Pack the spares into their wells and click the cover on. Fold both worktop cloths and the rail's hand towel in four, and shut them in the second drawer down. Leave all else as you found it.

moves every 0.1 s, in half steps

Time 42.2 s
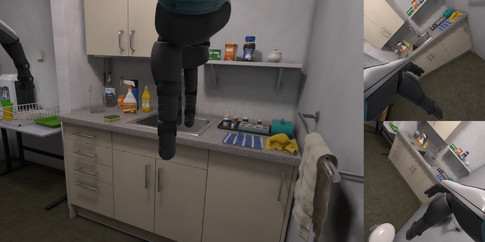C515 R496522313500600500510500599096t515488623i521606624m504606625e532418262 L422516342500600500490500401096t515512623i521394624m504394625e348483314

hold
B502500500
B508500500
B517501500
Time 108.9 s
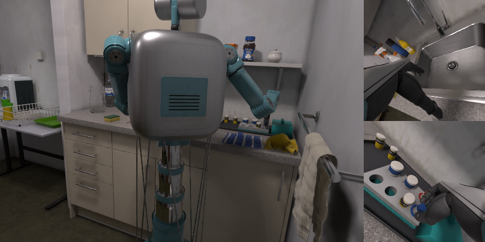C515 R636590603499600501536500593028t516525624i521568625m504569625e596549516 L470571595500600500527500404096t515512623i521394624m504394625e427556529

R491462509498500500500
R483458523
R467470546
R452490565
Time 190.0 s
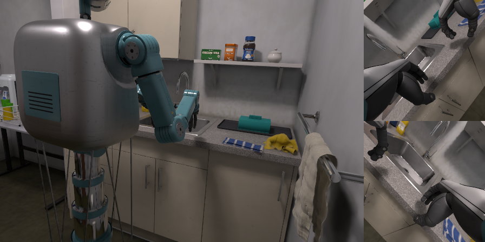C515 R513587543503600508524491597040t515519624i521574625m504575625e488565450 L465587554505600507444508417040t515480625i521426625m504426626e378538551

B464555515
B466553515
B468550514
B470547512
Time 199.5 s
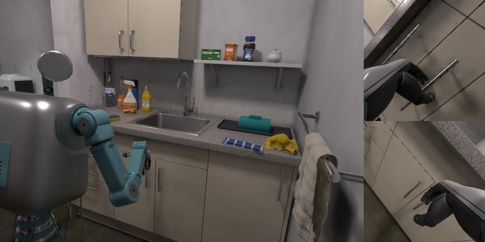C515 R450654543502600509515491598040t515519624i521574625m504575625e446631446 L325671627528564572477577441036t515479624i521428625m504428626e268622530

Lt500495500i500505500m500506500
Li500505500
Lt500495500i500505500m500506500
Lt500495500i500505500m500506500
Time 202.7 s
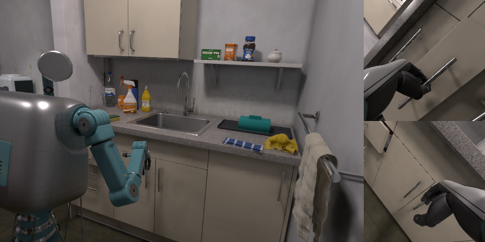C515 R450654543502600509515491598040t515519624i521574625m504575625e446631446 L321672619528564571477576440000t515459622i521450624m504451623e263621524

L477488443
L476488441
L476488441
L476488441
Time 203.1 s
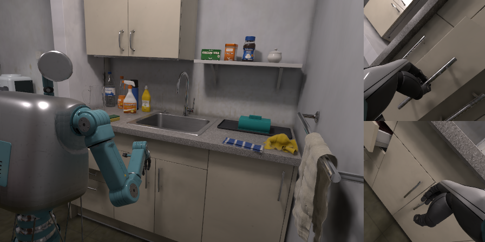C515 R450654543502600509515491598040t515519624i521574625m504575625e446631446 L317673607528564571477577440000t516459622i521450624m504452623e255619517

L478488439
L478488439
L478488441
L478488441
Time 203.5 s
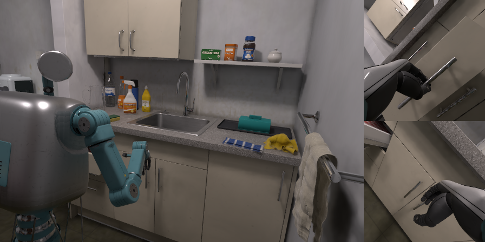C515 R450654543502600509515491598040t515519624i521574625m504575625e446631446 L312673595528564571477577440000t515459622i521450623m504452623e249615511

L478488439
L478490439
L478490439
L478490439
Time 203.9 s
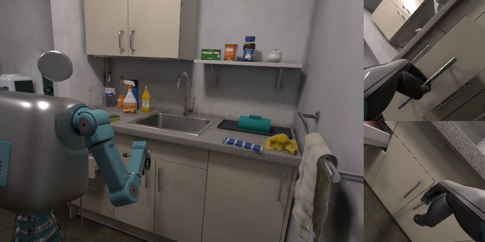C515 R450654543502600509515491598040t515519624i521574625m504575625e446631446 L307673583528564571477577440000t515458622i521450623m504452623e244611506

L478490439
L478490439
L478490439
L478490441
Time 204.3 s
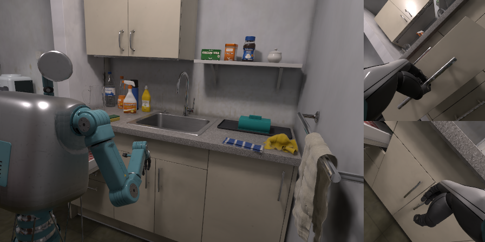C515 R450654543502600509515491598040t515519624i521574625m504575625e446631446 L302673571528564571477577440000t515458622i521450623m504452623e240607501

L481490444
L484490452
L485490460
L489490467
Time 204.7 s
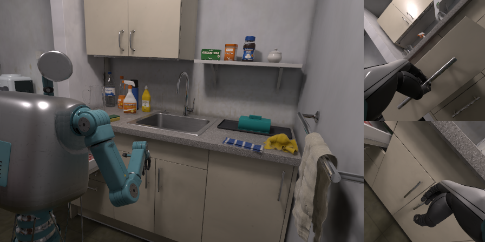C515 R450654543502600509515491598040t515519624i521574625m504575625e446631446 L298673561528564571477577440000t516458622i521450623m504452623e238604498

L492490473
L495490483
L498490490
hold
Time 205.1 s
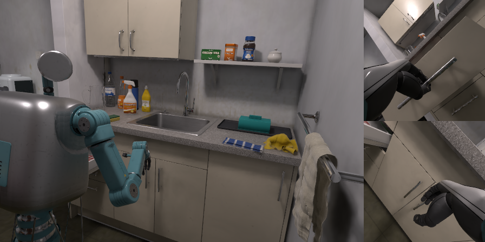C515 R450654543502600509515491598040t515519624i521574625m504575625e446631446 L297673558528564571477577440000t515458622i521450623m504452623e238603497

hold
L499490494
L498490490
L498490486
L495490485
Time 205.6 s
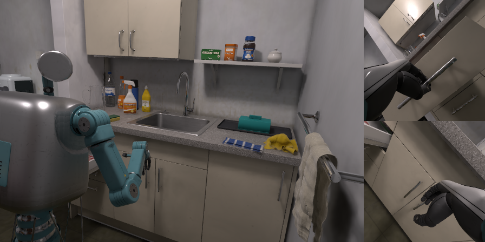C515 R450654543502600509515491598040t515519624i521574625m504575625e446631446 L297673557528564571477577440000t515458622i521450623m504452623e237602497

L495490485
L495490485
L495490485
L495490485
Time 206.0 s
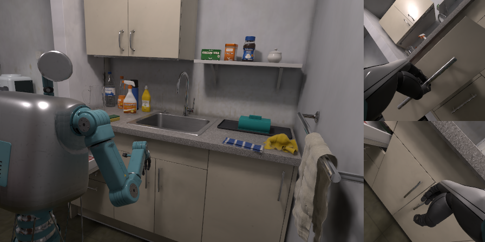C515 R450654543502600509515491598040t515519624i521574625m504575625e446631446 L296673554528564571477577440000t515458622i521450623m504452623e237602496

L495490485
L497490484
L497490484
L495490485
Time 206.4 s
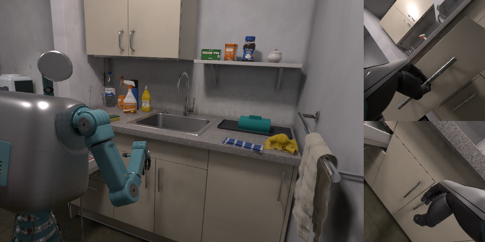C515 R450654543502600509515491598040t515519624i521574625m504575625e446631446 L295673552528564571477577440000t515458622i521450623m504452623e237601496

L495490483
L495490483
L495490485
L497490484
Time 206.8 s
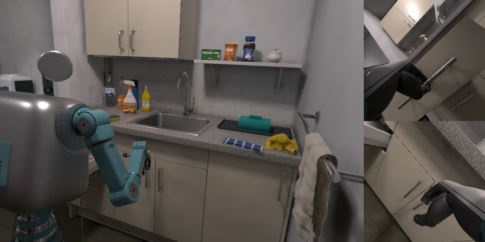C515 R450654543502600509515491598040t515519624i521574625m504575625e446631446 L294673549528564571477577440000t515458622i521450623m504452623e236601495

L497490484
L495490485
L495490485
L497490484
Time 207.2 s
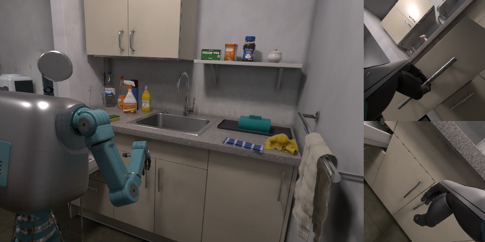C515 R450654543502600509515491598040t515519624i521574625m504575625e446631446 L293673547528564571477577440000t515458622i521450623m504452623e236600494

L498490486
hold
hold
hold
L500500500500500500500
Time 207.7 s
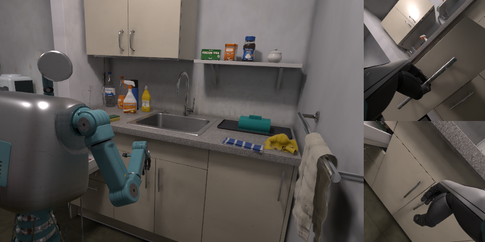C515 R450654543502600509515491598040t515519624i521574625m504575625e446631446 L293673546528564571477577440000t515458622i521450623m504452622e236600494

hold
Li497526484m501510494
L500494498t507463476
L500500500
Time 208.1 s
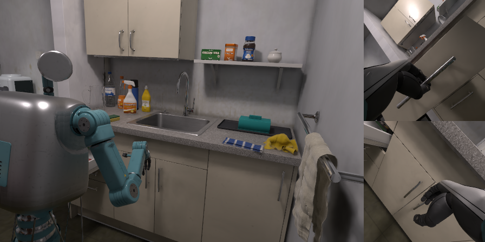C515 R450654543502600509515491598040t515519624i521574625m504575625e446631446 L293673546528564571477577440000t515456621i521450624m505453622e236600494

hold
Lt507464476i497526484
Lt506465476
Lt506467478i498524486m500509495
Lt502484491i499511495m499504498
Lt499503499i501498501m499499501
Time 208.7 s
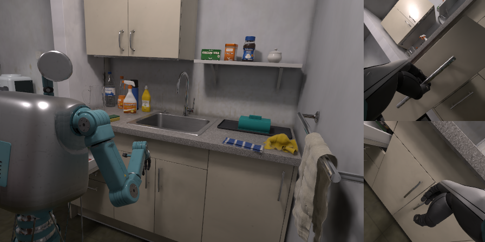C515 R450654543502600509515491598040t515519624i521574625m504575625e446631446 L293673547528564571477577440000t515456621i522449624m504454622e237601494

Lt499504499i501496501m499497501
Lt499504499i501495501m500496500
Lt499503500i500496500m500496500
Lt499510502i500491501m500488502
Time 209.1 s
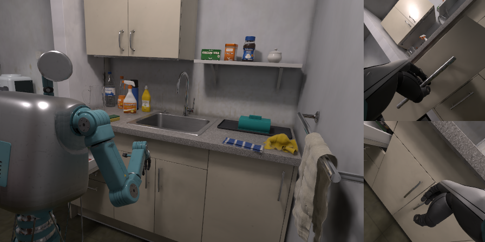C515 R450654543502600509515491598040t515519624i521574625m504575625e446631446 L293673547528564571477577440000t514461620i523444625m504449623e236601494

Lt500516503i499486501m500482503
Lt500516503i499486501m500482502
hold
hold
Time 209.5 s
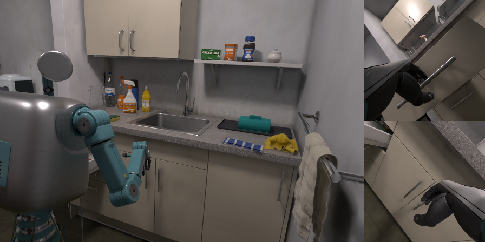C515 R450654543502600509515491598040t515519624i521574625m504575625e446631446 L293673546528564571477577440033t514478624i522429626m504430625e236601494

Lt501501501
Lm500499500
hold
Lm501500500
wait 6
L499488492
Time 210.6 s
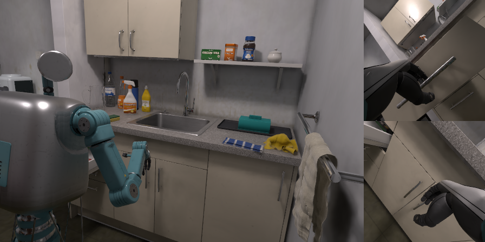C515 R450654543502600509515491598040t515519624i521574625m504575625e446631446 L293673546528564571477577440035t515478624i522429626m504429625e236601494

L495472479
L491462469
L488460465
L487466468
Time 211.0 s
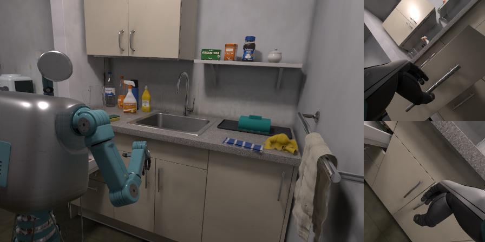C515 R450654543502600509515491598040t515519624i521574625m504575625e446631446 L291666541528564571477576440035t515478624i522428626m504429625e233594494

L488474474
L493482483
hold
hold
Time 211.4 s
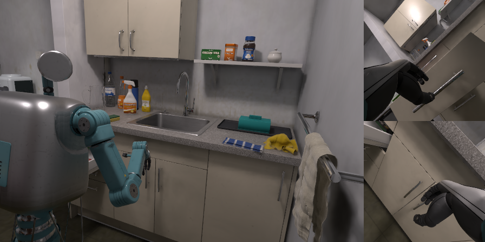C515 R450654543502600509515491598040t515519624i521574625m504575625e446631446 L289662537528564571477577440035t515478624i522428626m504429625e231591495

hold
R500496500 L500498500
R502490500e504490499 L500492500502500500500e500494498
R502482500e504478497 L500482500e499484496
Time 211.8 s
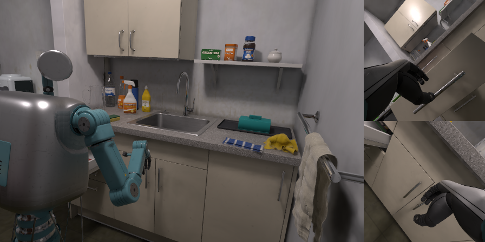C515 R450653543502600509515491598040t515519624i521574625m504575625e446630446 L289661537528564572477577440035t515478624i522428626m504429625e231590495

R500472500e504468497 L500474500e497476494
R498464500e502462498 L500466500e497468492
R500458500e502456498 L500460500e494460491
R500452500e504452497 L500452500e495454493
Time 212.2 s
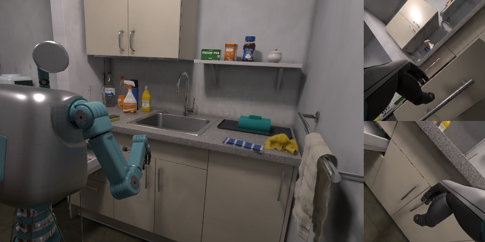C515 R450646543502600509515491598040t515519624i521574625m504575625e447622446 L289654537528563572477577441035t515478624i522428626m504429625e231583493

R500444500502500500500e504452499 L500446500e491450497
R500448500e504454499 L500448500e493452497
R500456500e502456500 L500454500e495458495
R500460500e500456500 L500458500e497460492
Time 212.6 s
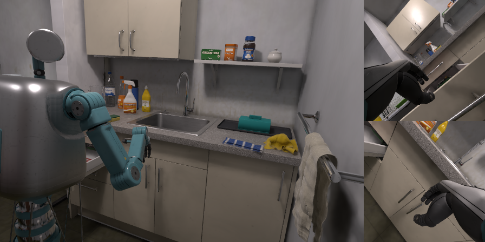C515 R450634543502600509515490598040t515519624i521574625m504575625e447612446 L289642537528564572477577441035t515478624i522428626m504429625e229573492

R500458500e500456500 L500458500e497460492
R500460500e500456500 L500460500e497462492
R502458500e500456500 L500460500e497462492
R500460500e498456500 L500460500e497462492
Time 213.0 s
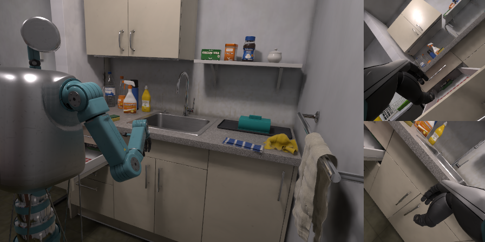C515 R450624543502600510515490598040t515519624i521574625m504575625e447603446 L289633537528564572477577441035t515478624i522428626m504429625e229565491

R500458500e500456500 L500458500e497460494
R500460500e500456500 L500458500e497460494
R500460500e500456500 L500460500e497462492
R500462500e498458500 L500462500e499462492
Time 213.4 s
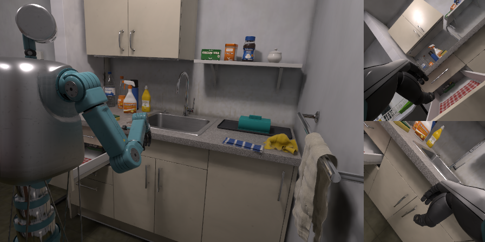C515 R450616543502600510515490598040t515519624i521574625m504575625e447593446 L289625537528564572477577441035t515478624i522428626m504429625e228556489

R500462500e498458500 L500462500e499462494
R500458500e500456500 L500458500e497460494
R500458500e500456500 L500458500e497460494
R500458500e500456500 L500458500e497460494
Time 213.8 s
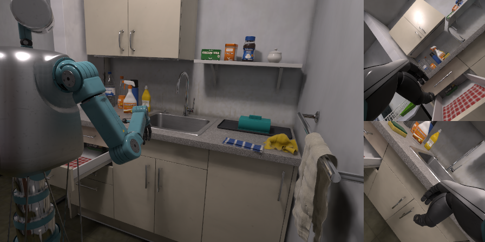C515 R450607543502600509515490598040t515519624i521574625m504575625e447584446 L289616537528564572477577441035t515478624i522428626m504429625e227548488

R500462500e500456500 L500460500e499462494
R500462500e500456500 L500460500e499460494
R500460500e500456500 L500460500e499460494
R500460500e498456500 L500460500e499460494
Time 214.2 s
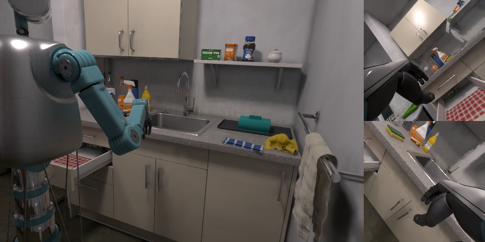C515 R450599543502600509515490598040t515519624i521574625m504575625e447575445 L289607537528564572477577441035t515478624i522428626m504429625e227539487

R500458500498500500500e500456500 L500460500e499460496
R500458500e500456500 L500460500e499460496
R500458500e500456500 L500458500e497458496
R500460500e500456498 L500458500e497458496
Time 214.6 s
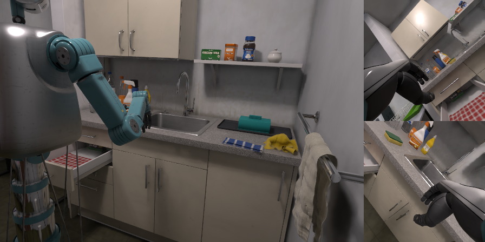C515 R450590543502600509515491598040t515519624i521574625m504575625e447565446 L289598537528564572477577441035t515478624i522428626m504429625e227531486

R500460500e502456498 L500458500e497458494
R500462500e502456498 L500462500e499462494
R500470500e497458496 L500470500e503468491
R500480500e497466496 L500478500e503476491
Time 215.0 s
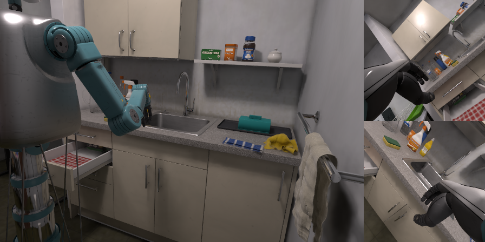C515 R450583543502600509515491598040t515519624i521574625m504575625e447556445 L289591537528564572477577441035t515478624i522428626m504429625e227523485

R500488500e500480498 L500488498e501484496
Re502494500 Le498494500
R500498500
hold
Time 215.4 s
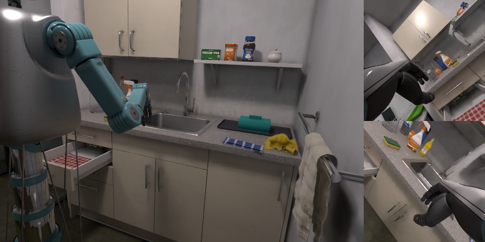C515 R450582543502600508515491598040t515519624i521574625m504575625e447553445 L289590537528564572477577441035t515478624i522428626m504429625e227521484

hold
L513496506496502501500
L527494516492502503500
L545490525487502506500
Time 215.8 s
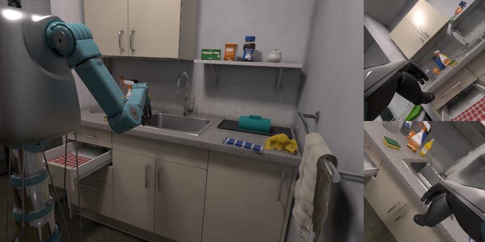C515 R450582543502600509515491598040t515519624i521574625m504575625e447554445 L293590539527567569475574438035t515478624i522429626m504429625e227521485

L560488533483502507500
L575486541479502507500
L586484545477502510500
L592482546475504510500
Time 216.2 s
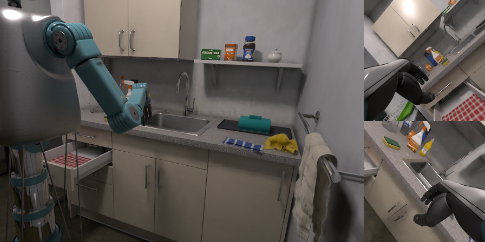C515 R450582543502600509515491598040t515519624i521574625m504575625e447554445 L310587547523578558470562428035t515478624i522428626m504429625e229525488

L593484548475504510500
L593484548475504510500
L594486544475506510500e558556559
L596488533477506510500e569556564
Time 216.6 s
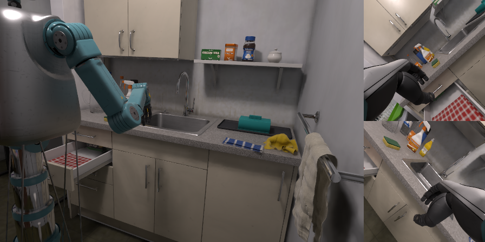C515 R450582543502600509515491598040t515519624i521574625m504575625e447553445 L330584556519589542464546419035t515478624i522428626m504429625e240538496

L599492521479504509500e582558558
L601496508481504509500
L603498498483504509500
L604498493485504506500
